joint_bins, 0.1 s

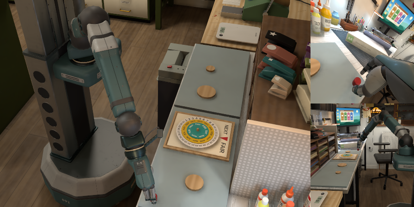R joints 44 47 80 13 20, 588 -471 46, 20 9 -98, 51 -86 2, 24, tips 15 20 124, 15 74 125, 6 43 75. Torso joints 488. Camera 853 -1060 1002, -30 68 -67, 92 40 0

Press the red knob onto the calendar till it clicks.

128 129 128 127 128 65 128 128 128 128 128 128 128 128 128 128
